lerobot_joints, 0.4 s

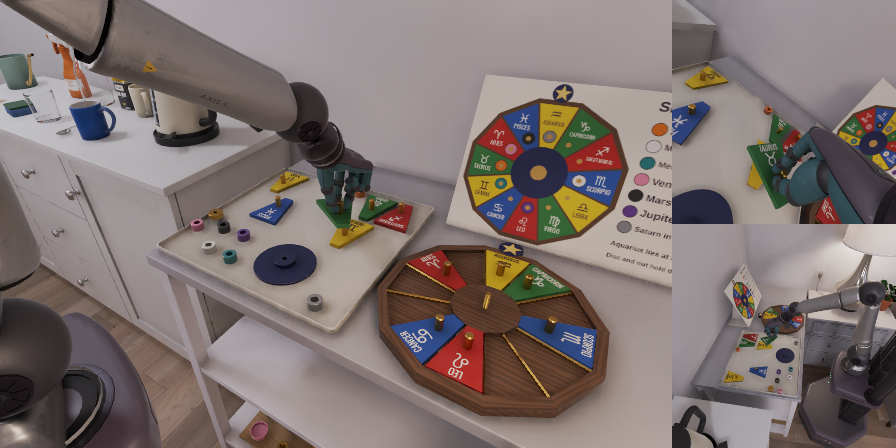R joints 9 13 7 108 26 24 -36, 552 29 102, 3 4 -100, 97 23 4, 3, tips 15 35 124, 23 50 126, 7 56 125, -10 41 61, -22 40 55. Torso joints 470. Base. Camera 133 -420 462, 56 62 -55, 73 -69 -3
{"j1.pos": 9.4, "j2.pos": 13.3, "j3.pos": 7.1, "j4.pos": 107.9, "j5.pos": 26.1, "j6.pos": 23.6, "j7.pos": -36.4, "grip.pos": 3, "thumb_x.pos": 15.0, "thumb_y.pos": 35.1, "thumb_z.pos": 124.2, "index_x.pos": 23.2, "index_y.pos": 50.0, "index_z.pos": 125.5, "middle_x.pos": 6.6, "middle_y.pos": 55.9, "middle_z.pos": 125.2, "ring_x.pos": -10.4, "ring_y.pos": 41.1, "ring_z.pos": 60.6, "little_x.pos": -21.7, "little_y.pos": 40.4, "little_z.pos": 55.0, "t1.pos": 469.7, "forward.pos": 0.0, "left.pos": 0.0, "turn_left.pos": 0.0}

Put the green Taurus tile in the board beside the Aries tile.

{"j1.pos": 36.7, "j2.pos": 25.8, "j3.pos": 16.5, "j4.pos": 92.5, "j5.pos": 40.5, "j6.pos": 53.7, "j7.pos": -86.4, "grip.pos": 0, "thumb_x.pos": 15.8, "thumb_y.pos": 40.8, "thumb_z.pos": 123.0, "index_x.pos": 23.7, "index_y.pos": 51.3, "index_z.pos": 124.9, "middle_x.pos": 5.8, "middle_y.pos": 52.8, "middle_z.pos": 124.0, "ring_x.pos": -10.6, "ring_y.pos": 41.3, "ring_z.pos": 60.3, "little_x.pos": -21.3, "little_y.pos": 40.4, "little_z.pos": 55.0, "t1.pos": 469.8, "forward.pos": 0.0, "left.pos": 0.1, "turn_left.pos": 0.0}
